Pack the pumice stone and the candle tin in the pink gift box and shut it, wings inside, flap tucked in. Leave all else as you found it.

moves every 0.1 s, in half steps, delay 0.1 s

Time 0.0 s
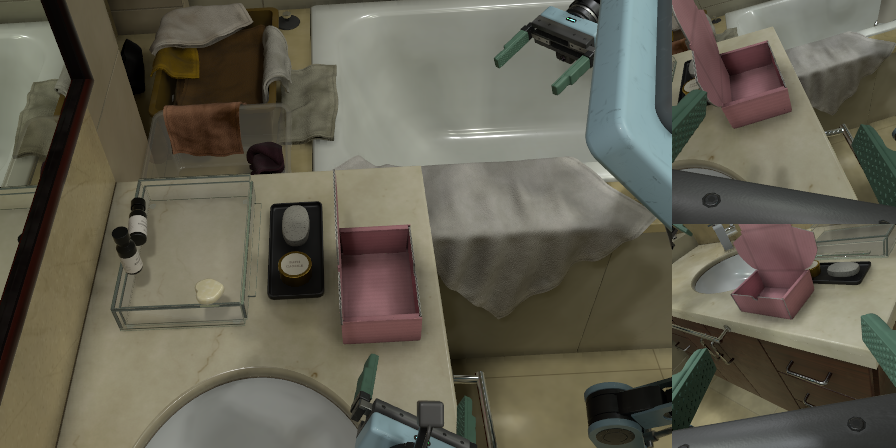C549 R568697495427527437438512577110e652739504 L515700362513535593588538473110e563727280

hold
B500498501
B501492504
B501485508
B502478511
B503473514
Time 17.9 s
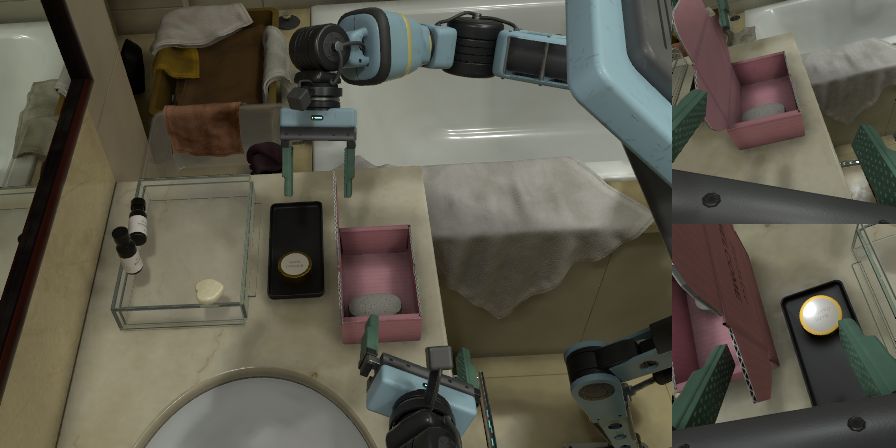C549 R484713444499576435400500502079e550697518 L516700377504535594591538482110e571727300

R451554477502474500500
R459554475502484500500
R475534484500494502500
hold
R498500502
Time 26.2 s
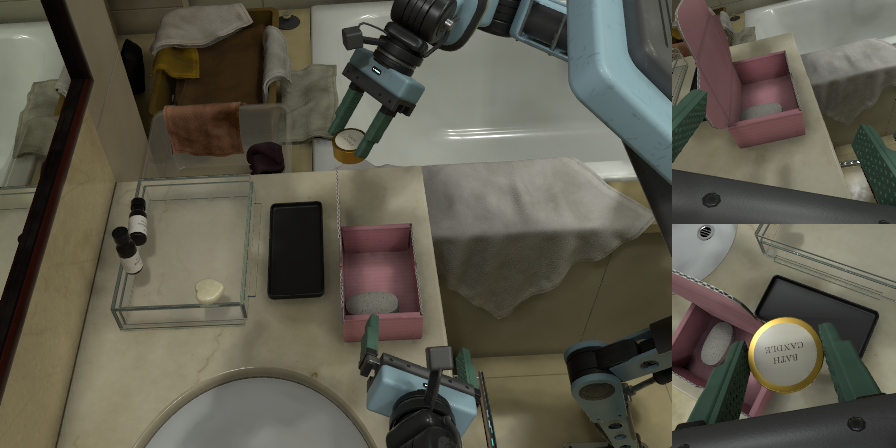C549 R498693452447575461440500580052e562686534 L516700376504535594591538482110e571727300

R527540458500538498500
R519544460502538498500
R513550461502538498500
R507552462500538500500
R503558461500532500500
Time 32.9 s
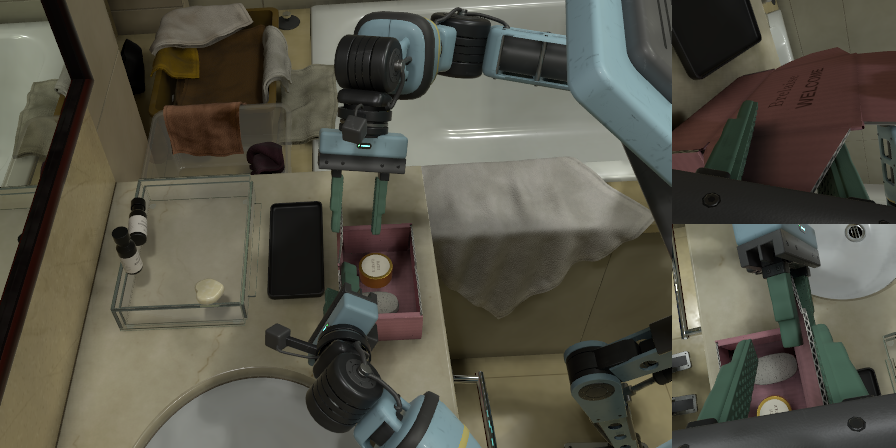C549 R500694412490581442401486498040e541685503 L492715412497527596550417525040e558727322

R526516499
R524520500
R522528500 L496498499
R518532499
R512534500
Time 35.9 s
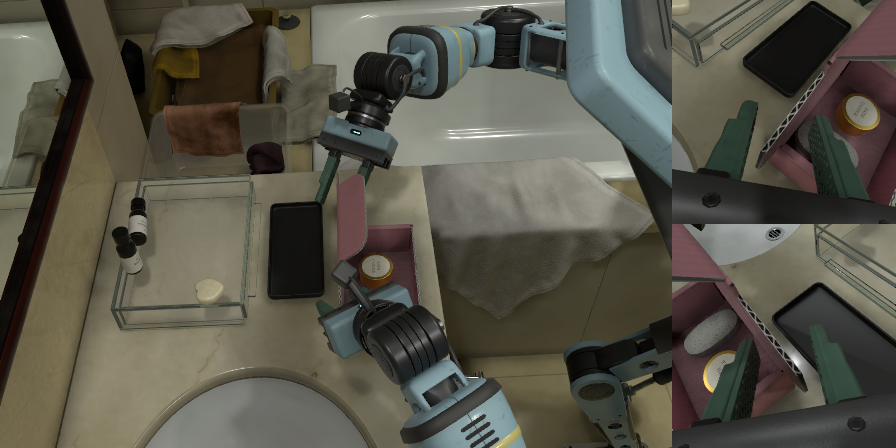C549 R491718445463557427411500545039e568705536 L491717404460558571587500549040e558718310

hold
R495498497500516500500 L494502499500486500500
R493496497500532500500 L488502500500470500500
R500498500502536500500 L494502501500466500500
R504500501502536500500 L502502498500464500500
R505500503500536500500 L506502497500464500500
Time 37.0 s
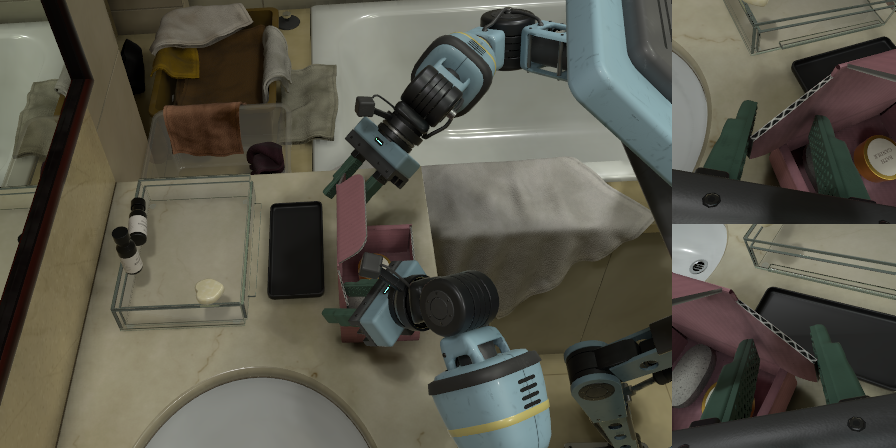C549 R492717446431557456446499584040e568706535 L491717403430558542551500586041e557722317

R506502497500538498500 L507502503500462500500
R506502499500534498500 L506502501500466500500e486496535
R506502511502518500500 L506500491498482500500e490482502
R509500525504502501500 L508498476496500501500e499480474
R521494535513488504500 L522494463488514502500e509484450
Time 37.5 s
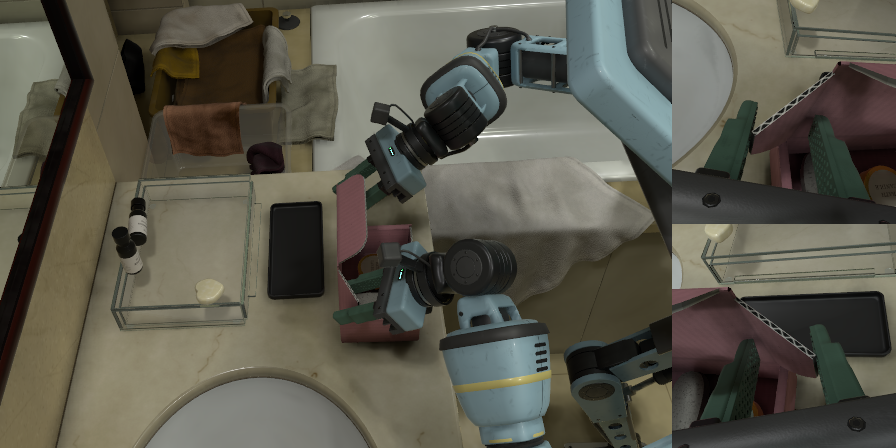C549 R494717447421557478473500596039e563710529 L493717402420557519523501597040e554722324

R530490541519478505500 L531490458481522506500
R524486553523472506500e558454560 L527488448477526506500
R511488559524472508500 L512488443475528507500
R490488547522474508500 L489488453477526506500
R470490526519478505500 L471492473481522506500
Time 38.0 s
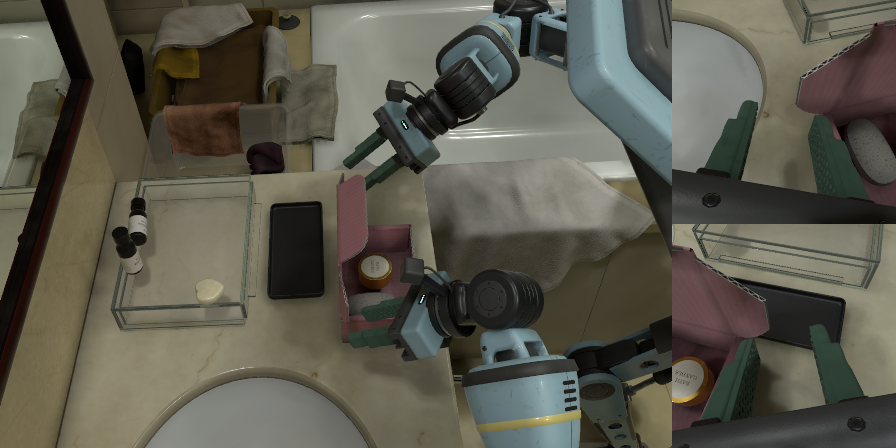C549 R499715460422557473456481588039e576701542 L498714389421557524541519589040e559716307

R452492507515484503500 L454494494487516505500
R451498491509490502500 L450496507490510502500
R470498491504494501500 L469498508496506501500
hold
R500498500
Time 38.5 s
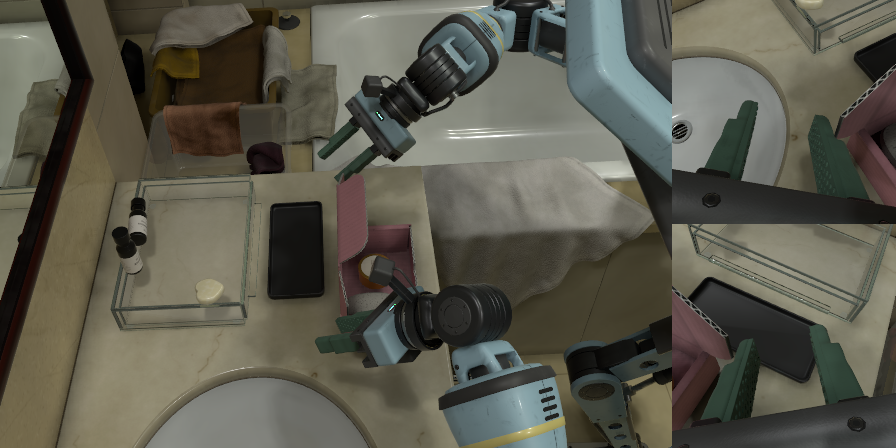C549 R489713462424558469445470578039e573700541 L488713387423558528552531580040e558711305

hold
L498500502
R499500496 L499500506
R502500491 L501500508
R510500490 L510500508498500500500
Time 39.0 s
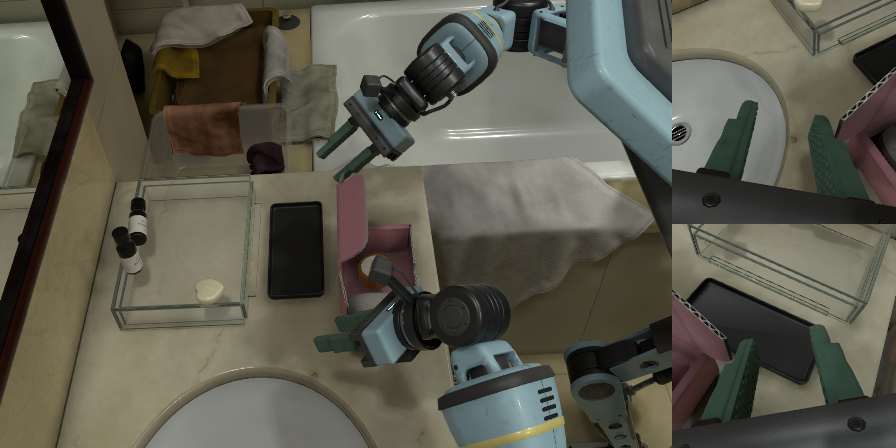C549 R489713462424558469445469578039e573700541 L488713388423557528552530580040e558712305

R517502493 L516500507498502500500
R519502492502500502500 L520502510
R518502489 L519502513
R516504485 L517502515498502500500
R515504483500498500503 L515502517
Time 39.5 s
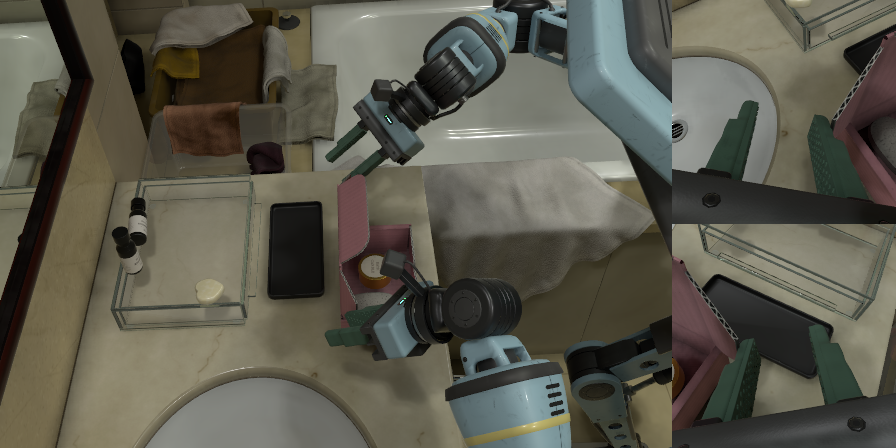C549 R493713460424557470446468578038e573700541 L492713390423557528553531579039e557712306

R514504479502498500503 L516504519
R512506477502498500500 L514504520
R508506478e488500492 L510504521498502500500
R508504478502496500500 L508504521498504500500
R503500481506482499500 L501502518496516499500
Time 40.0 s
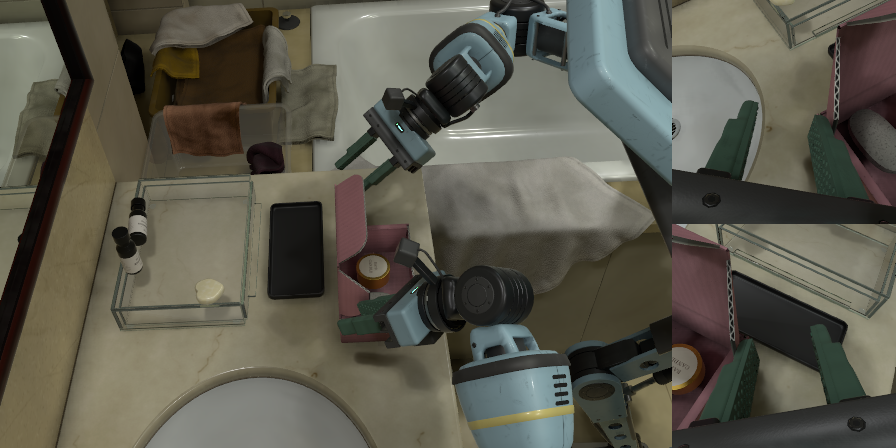C549 R496714455424557470445467577040e572701540 L496713394423557529553533578039e556713309

R495500487508470499500 L497500515491530498500
R494498489508464499500 L494500511490536500500
R494498487510464500500 L494500513492538499500e504480479
R493498485510464500500 L494498513492538499500e501476484
R495498485508462501500 L494498513490538500500
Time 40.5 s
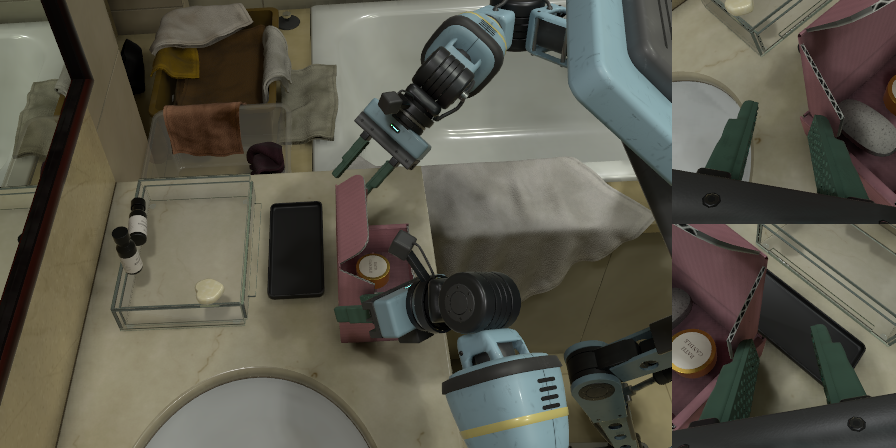C549 R496714451434561456427462557041e572699540 L496713398433560543572537559040e556709306

R495498487508462501500 L495498515490536500500
R495498487509462502500 L497498517492536501500
R497498484509464502500 L497498515492536503500
R497498486509468502500 L496498513492534503500
R498498488509468502500 L498498513492532501500
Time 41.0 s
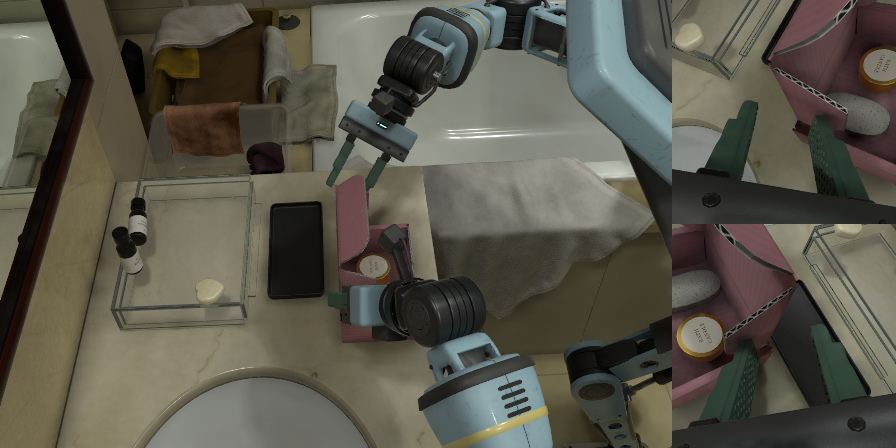C549 R495713447452565441413458525041e569697539 L494713402450565558586542527040e555704305

R498500488509468504500e481496485 L498500513492532503500
R498500488509468504500e481494485 L498500511492532503500
R500500490507468505500 L500500510492532503500
R500500490507468505500 L500498510493532505500
R500500490509468504500 L500498510493532505500
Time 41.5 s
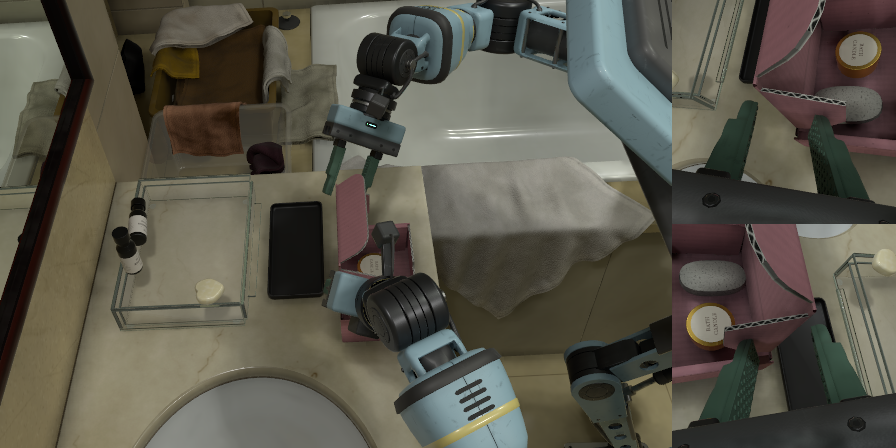C549 R495713444469568434412454494041e564696535 L494713405468569565589546496040e553702308

R500498490507468505500 L499498508493532505500
R500500490507468505500 L501500508493532505500
R507502493506474509500 L505502507494526509500
R511504494505480515500 L509504506495520515500
R515506495505484517500 L515506505495518517500
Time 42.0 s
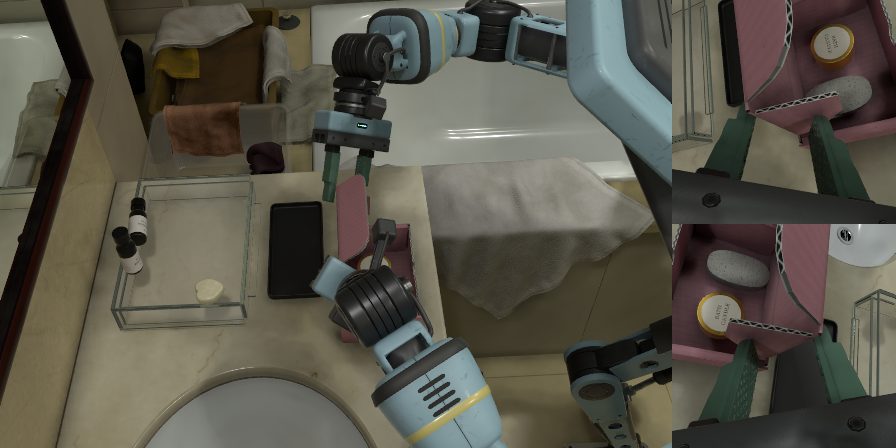C549 R495713442484572432420450466041e559696530 L494713407483572567581550468040e550700313

R515508495505484517500 L515508505495516517500
R513508495505484515500 L513508506497516517500
R511510496503484516500 L513510504497516515500
R515512495503486516500 L515514503495514515500
R518516497505488515500 L517518505495512515500
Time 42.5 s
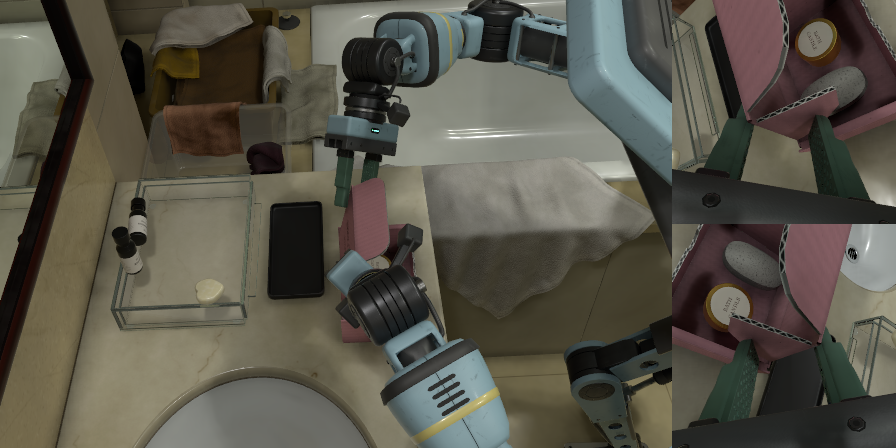C549 R499715441484572432436440452041e560698531 L498714408483572567565560453040e551701312

R518518497505488515500 L519518505497512515500
R516520497505488515500 L517520503497512515500
R514522497505488515500 L515522503495512515500
R512522498505488515500 L513524504495512515500
R510522498505488513497 L511524504495512515500
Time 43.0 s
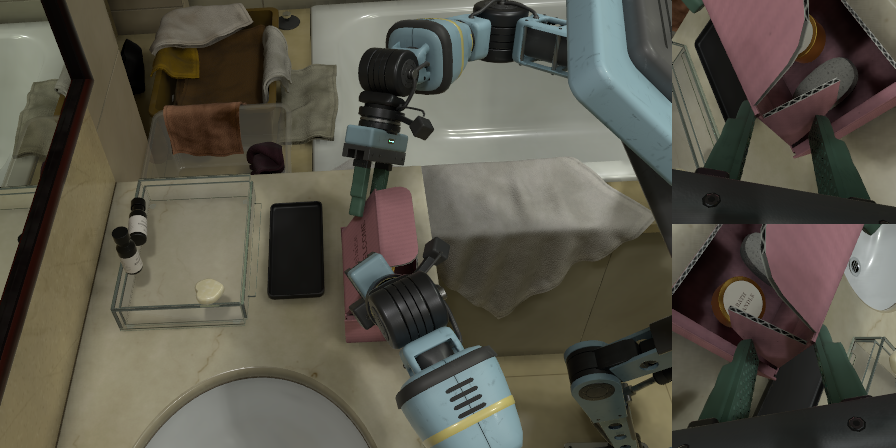C549 R503719441481572433452434442041e564700534 L502718409479572566550566444041e553704309

R508520497505490513508 L509524502494510513500
R504514497501494508500 L505516503497506507500
R502506498500498502500
R500502500
hold
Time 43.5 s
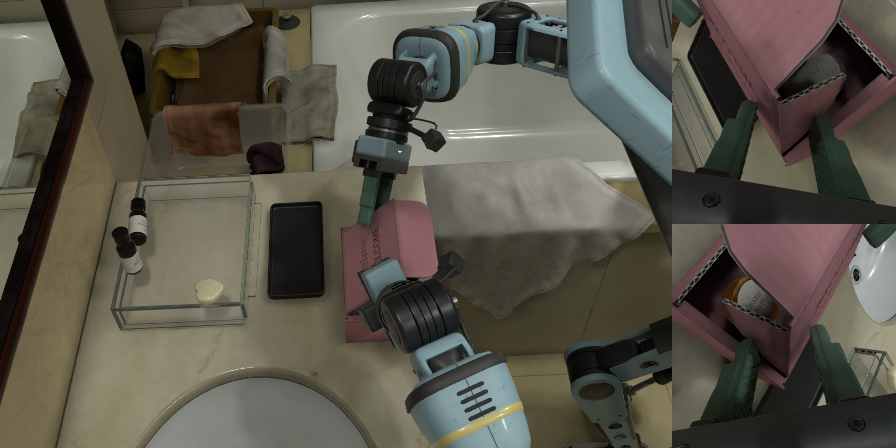C549 R505723440479572434462432438040e565702535 L504722409478572566539569439041e554706308

hold
L500502500500500500500
hold
hold
hold
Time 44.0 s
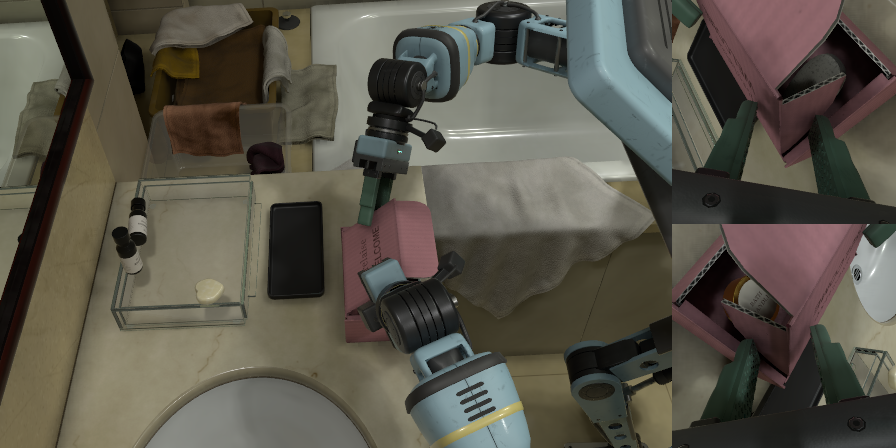C549 R505723440479572434462432438040e565702535 L504723409478572566539569439040e554706308

R498502502 L499504496
R499506506 L501508492
R500506510 L500508490
R498500511 L501506492
R490478510497508496500e501484506 L499504494
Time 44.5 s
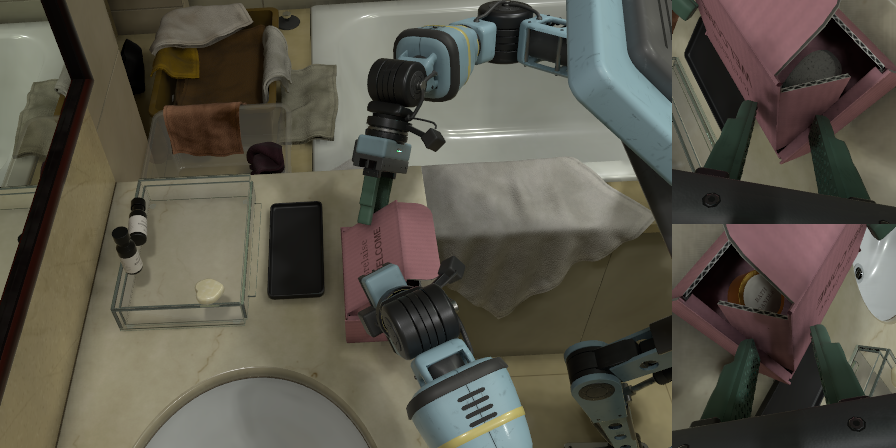C549 R505724442480572434462432438040e566702535 L504724408478572566539569439041e555706307

R481452510493518493500
R484436501492526489500
R490434488490528488500
R502442469490530490500
R514454457490530490500
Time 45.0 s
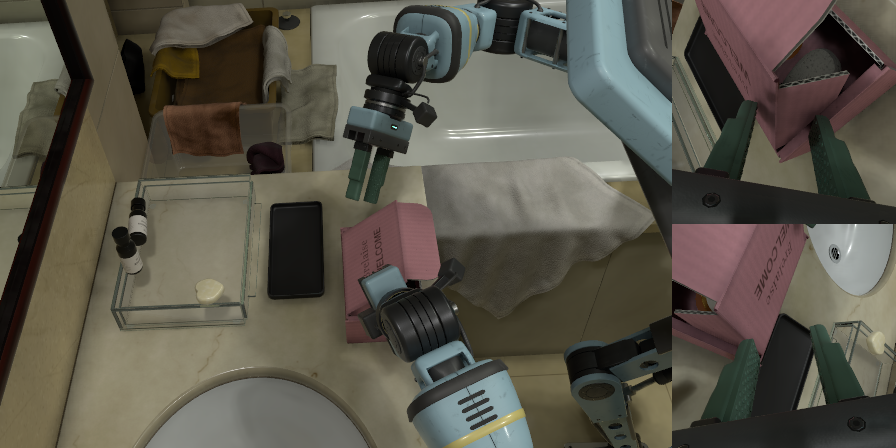C549 R502710441472569434445432452039e565697535 L504724408478571566539569439041e555707307

R525466449490530488500
R533476445490530488500
R537484446490530488500
R539490448490530488500
R541494448490530488500
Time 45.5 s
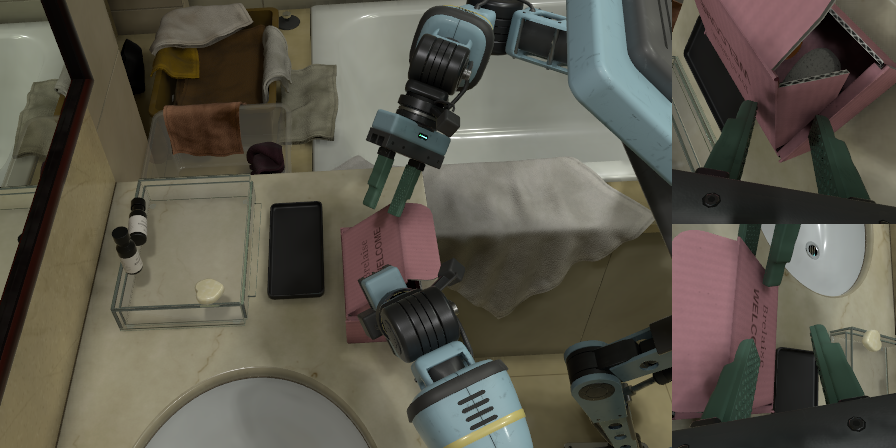C549 R510702427461567437427435477039e559693530 L504724408478572566539569439040e555707307

R541496448490528488500
R544502451492522489500
R543508456495516493500
R526506473
hold
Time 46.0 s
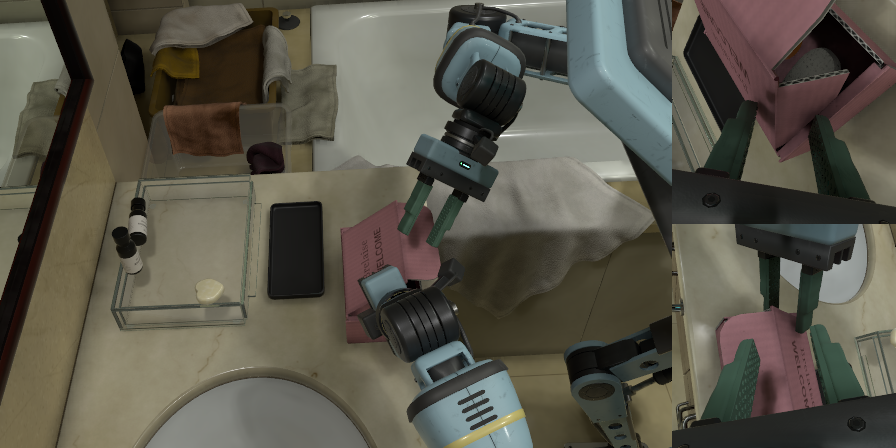C549 R522703415454566441419441497039e551693520 L504724408478572566539569439041e555707307

R500500500
Re501494504
Le498490498
hold
hold
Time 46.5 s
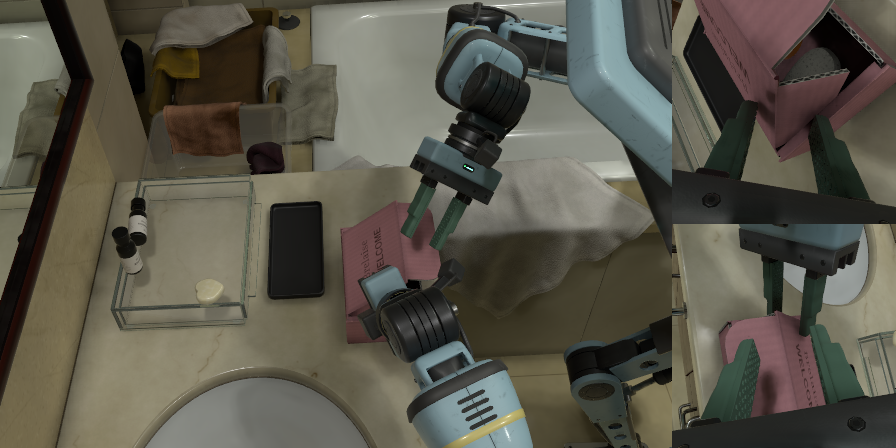C549 R522702414454566441419441497039e550693520 L504724407478572566539569439040e555706307

hold
hold
R498524502
R498546502
R502540502500500502500
R504524499499500504500 L498500498
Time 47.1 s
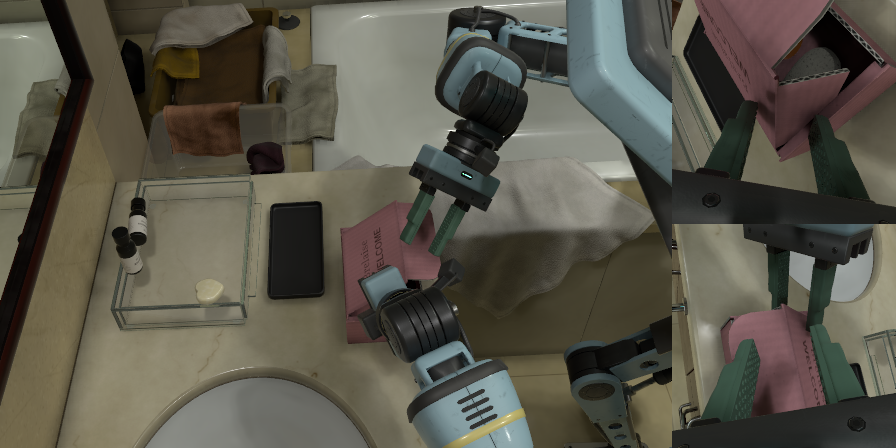C549 R522707415454566441419441497039e551696521 L504724407478572566539569439040e555705306

R504514499 L480494493499496492500
R502508500500500502500 L460484491501492484500
R498506500501500504500 L449480499502490479500
R498506500 L447484510500488480500
R500504502500500502500 L449494524500488480500
